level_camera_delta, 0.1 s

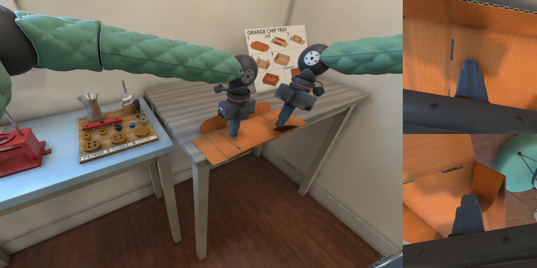R 267 341 519, -30 94 -16, 48 0 -88, 0. L 110 369 505, 1 100 0, 90 -1 44, 0. Base. Camera 383, 0 60 80, 100 0 0

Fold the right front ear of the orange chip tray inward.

R495475514500500500500 L500507499499500500500 B500500500
